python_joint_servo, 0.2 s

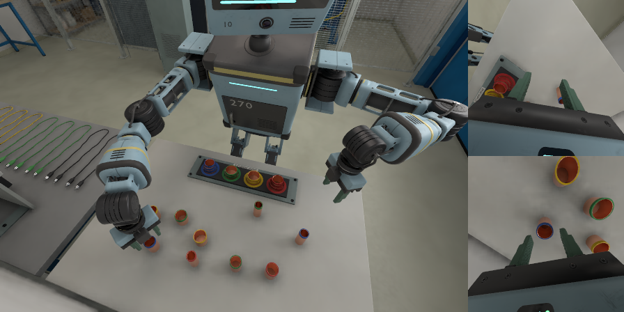R joints 105 12 -81 40 80 -90 -33, 665 -179 81, -1 0 -100, -87 49 1, 54. L joints 114 75 -87 130 94 -93 -6, 368 330 154, 1 -1 -100, 87 49 0, 58. Torso joints 447. Base. Camera 801 143 727, -62 -20 -75, -31 95 0
right.servo_j([1.831, 0.218, -1.418, 0.706, 1.403, -1.568, -0.575])
right.gripper.move(0.054)
left.servo_j([1.990, 1.309, -1.511, 2.266, 1.639, -1.626, -0.100])
left.gripper.move(0.058)
torso.move(0.447)
base.move(0.000, 0.000, 0.000)

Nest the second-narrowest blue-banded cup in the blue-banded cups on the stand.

right.servo_j([1.820, 0.220, -1.418, 0.703, 1.399, -1.557, -0.580])
left.servo_j([1.991, 1.308, -1.511, 2.267, 1.639, -1.627, -0.098])
